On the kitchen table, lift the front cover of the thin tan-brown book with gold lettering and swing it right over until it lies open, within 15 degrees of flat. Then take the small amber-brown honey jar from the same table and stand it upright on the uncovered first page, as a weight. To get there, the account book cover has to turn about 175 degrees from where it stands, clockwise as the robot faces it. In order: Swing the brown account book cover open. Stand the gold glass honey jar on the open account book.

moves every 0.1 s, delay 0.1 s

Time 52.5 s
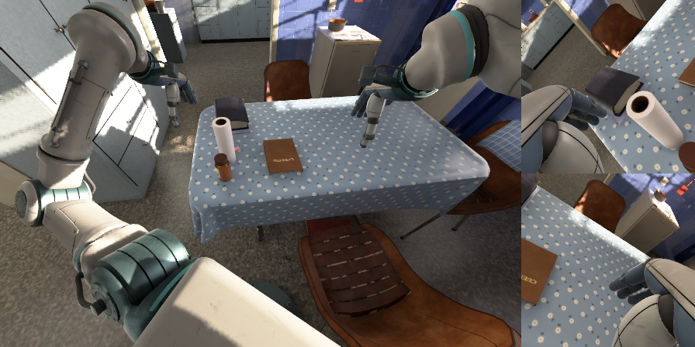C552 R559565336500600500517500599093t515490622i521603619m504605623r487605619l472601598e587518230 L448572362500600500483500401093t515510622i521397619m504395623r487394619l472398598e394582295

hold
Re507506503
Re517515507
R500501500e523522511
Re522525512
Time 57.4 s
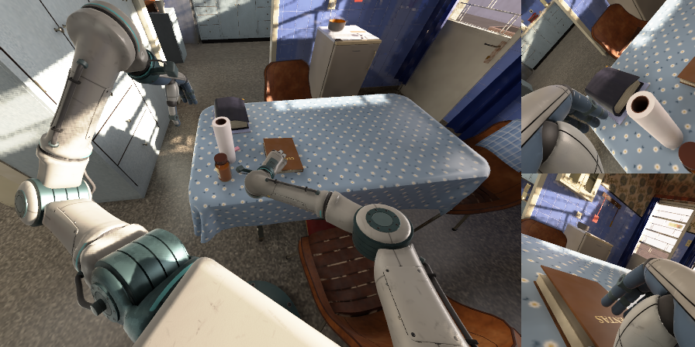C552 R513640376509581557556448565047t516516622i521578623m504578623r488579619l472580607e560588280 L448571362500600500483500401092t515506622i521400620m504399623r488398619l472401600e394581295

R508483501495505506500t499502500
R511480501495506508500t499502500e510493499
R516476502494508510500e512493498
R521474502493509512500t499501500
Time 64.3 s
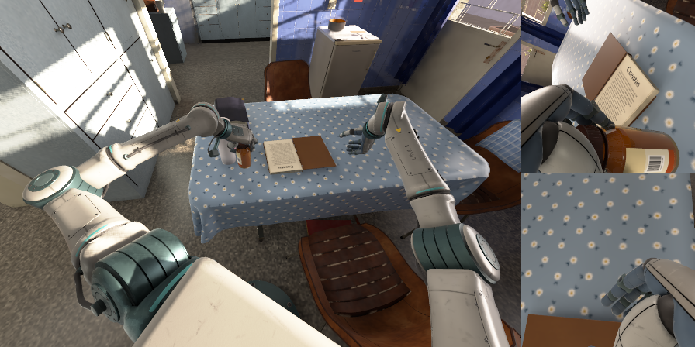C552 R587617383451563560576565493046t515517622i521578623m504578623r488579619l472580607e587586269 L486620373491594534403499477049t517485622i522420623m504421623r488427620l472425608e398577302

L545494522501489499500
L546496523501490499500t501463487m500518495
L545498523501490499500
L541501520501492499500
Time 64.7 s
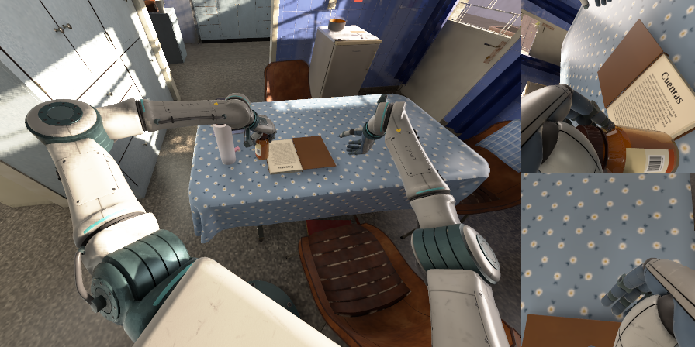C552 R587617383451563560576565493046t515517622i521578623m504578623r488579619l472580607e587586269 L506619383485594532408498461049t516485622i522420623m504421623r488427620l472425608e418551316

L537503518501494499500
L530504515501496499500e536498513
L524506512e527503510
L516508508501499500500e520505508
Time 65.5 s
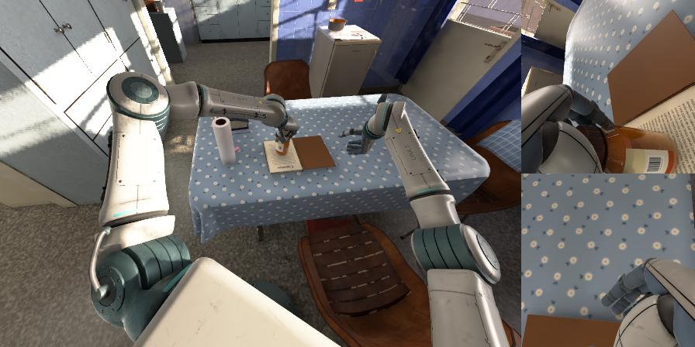C552 R587617383451563560576565493046t515517622i521578623m504578623r488579619l472580607e587586269 L527625393482594530412498452049t516485622i522420623m504421623r488427620l472425608e444547326

hold
L500499500
hold
L500501500
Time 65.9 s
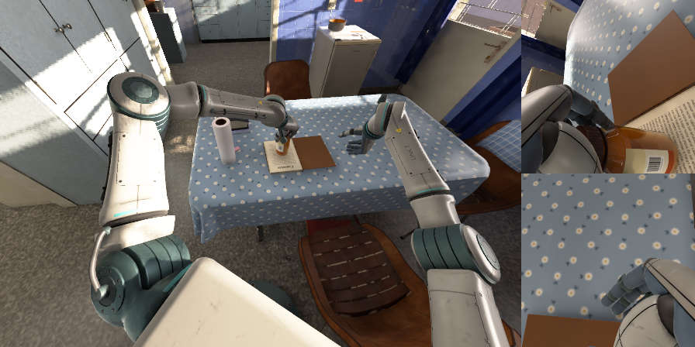C552 R587617383451563560576565494046t515517622i521578623m504578623r488579619l472580607e587586269 L527625393482594531412499452049t516485622i522420623m504421623r488427620l472425608e444547326

L500503499
L500504499
L500504499
L500504500
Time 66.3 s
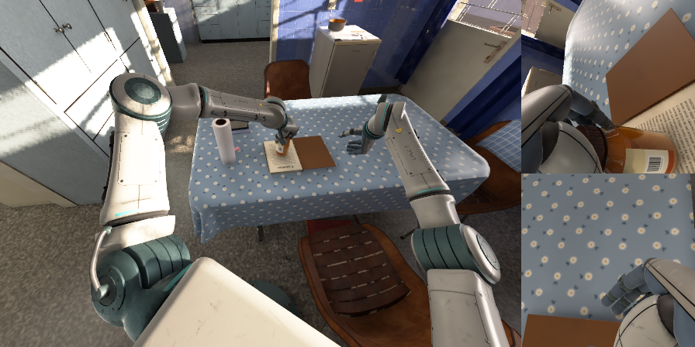C552 R587617383451563560576565494046t515517622i521578623m504578623r488579619l472580607e587586269 L527627393482594531412499452049t516485622i522420623m504421623r488427620l472425608e444547326

L500504500
L500504499
L499505499
L500498500
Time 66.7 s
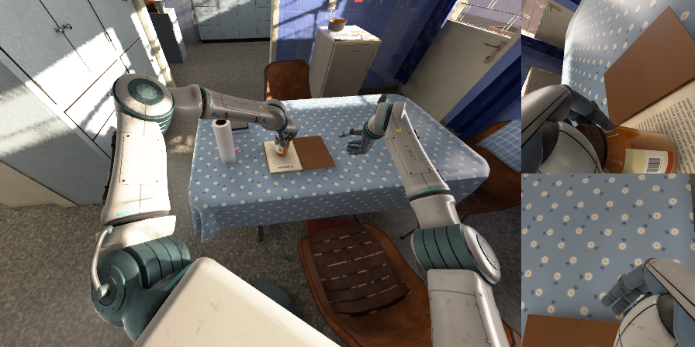C552 R587617383451563560576565494046t515517622i521578623m504578623r488579619l472580607e587586270 L527628393482593531412499452049t515485622i522420623m504420623r488427620l472425608e445548327

L499498500
hold
hold
hold
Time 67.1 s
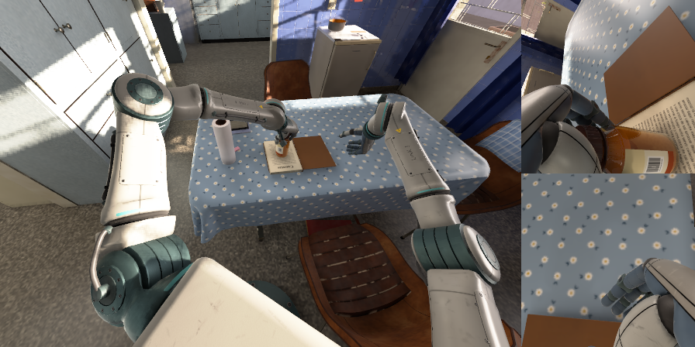C552 R587617383451563560576565494046t515517622i521578623m504578623r488579619l472580607e587586269 L527628393482594531412499452049t515485622i522420623m504420623r487427620l472425608e445547326

hold
hold
L500500500
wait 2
L499501500t501471492i498518498m501514497
Lt500490499i499506500m500505500
Lt500501500i500499500m500499500r500499500l500499500
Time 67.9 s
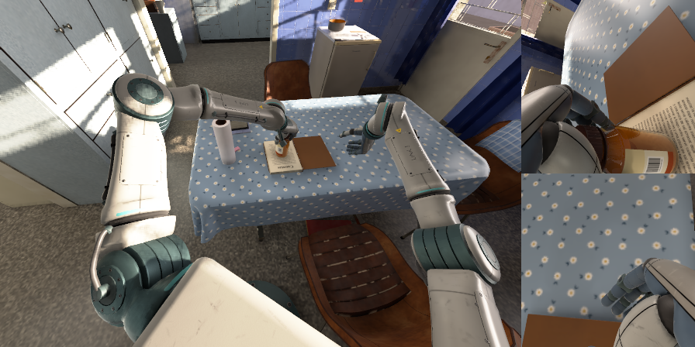C552 R587617383451563560576565494046t515517622i521578623m504578623r488579619l472580607e587586270 L527628393482593531412499452050t515485622i521420623m504420623r487427620l472425608e445547326

L500501500t500503500i501497500m500497500r500496500l500497499
Lt500504499i501495500m500495499r500494500l500494499
Lt500517499i500484498m500484499r500482500l500484496
Lt500517499i499484497m500483499r500480500l499481494
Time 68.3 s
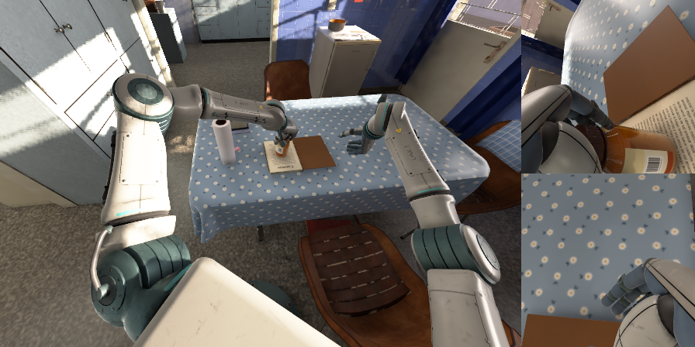C552 R587617383451563560576565494046t515517622i521578623m504578623r488579619l472580607e587586270 L527629393482593531412499452057t515488622i522416623m504417623r487424620l473422607e445548326

Lt500511500i499491498m500489500
L500500500t500503500m500497500r500491499
Ll500498499
L500497500t500499500r500498500
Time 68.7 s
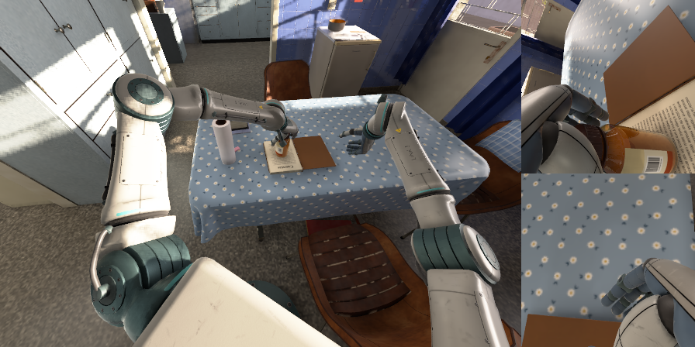C552 R587617383451563560576565494046t515517622i521578623m504578623r488579619l472580607e587586270 L527629393482593531412499452087t515504622i521402621m504401623r487404620l472404601e445548326

L499484499
L499469497
L497457493e486488491
L493451488
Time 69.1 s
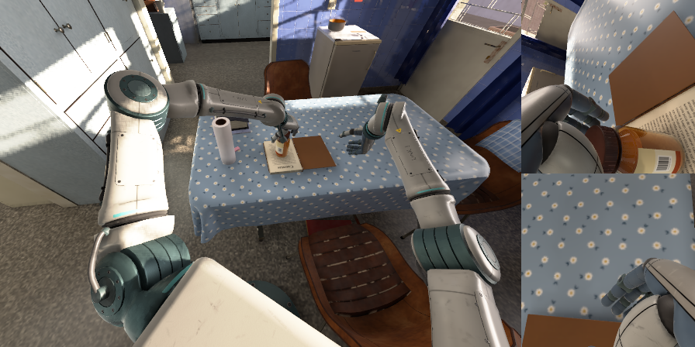C552 R587617383451563560576565494046t515517622i521578623m504578623r488579619l472580607e587586269 L527622393482593531412499452086t515503622i521402621m504401623r487402620l472403601e443545325

L487453479
L483462471
L480474466
L480486466499500500500e468501484
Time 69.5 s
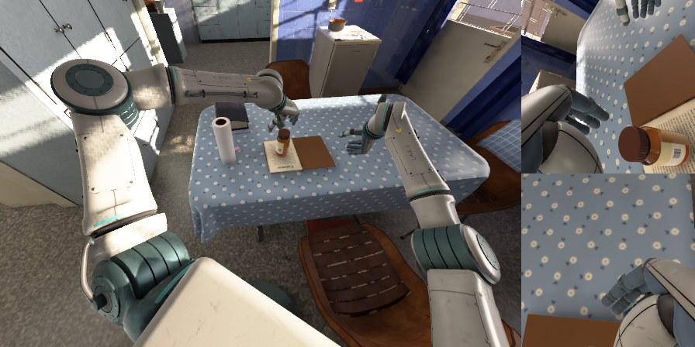C552 R587617383451563560576565494046t515517622i521578623m504578623r488579619l472580607e587586270 L521602385482593531412499452086t515503622i521402621m504401623r487402620l472403601e433539318

L482493471e472506487
L486496477
L493499487
hold
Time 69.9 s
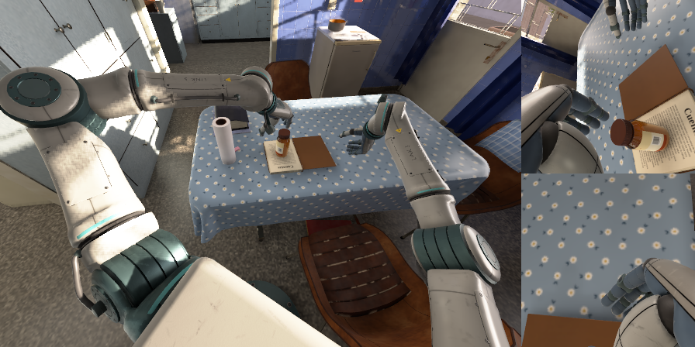C552 R587617383451563560576565494046t515517622i521578623m504578623r488579619l472580607e587586270 L514598372483593531412500452086t515503622i521402621m504401623r487402620l472403601e421540312

hold
L500500501500500500500
hold
hold
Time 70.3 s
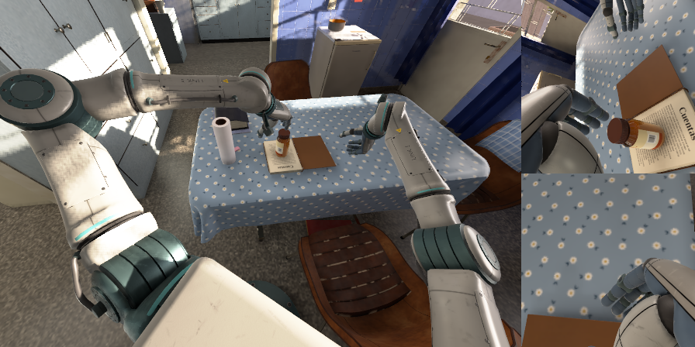C552 R587617383451563560576565494046t515517622i521578623m504578623r488579619l472580607e587586269 L513598371482593531412499452086t515503622i521402621m504401623r487402620l472403601e420540311

hold
hold
hold
hold
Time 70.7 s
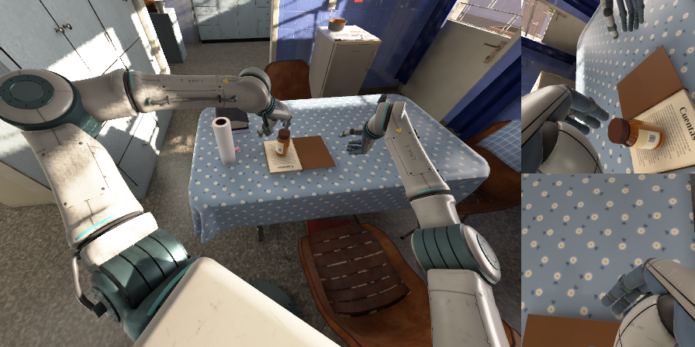C552 R587617383451563560576565494046t515517622i521578623m504578623r488579619l472580607e587586270 L513597371482593531412499452086t515503622i521402621m504401623r487402620l472403601e420540311

hold
hold
hold
hold
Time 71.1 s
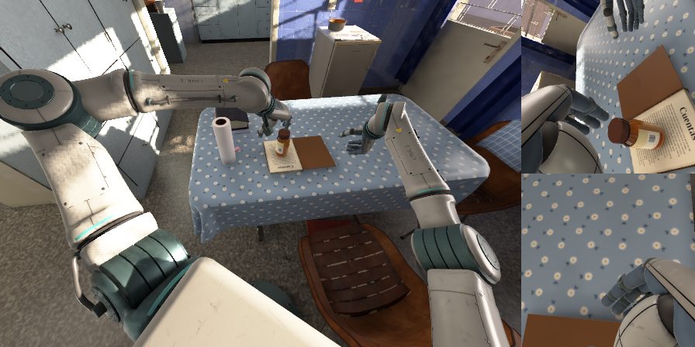C552 R587617383451563560576565494046t515517622i521578623m504578623r488579619l472580607e587586270 L513597371482593531412499452086t515503622i521402621m504401623r487402620l472403601e420540311

done
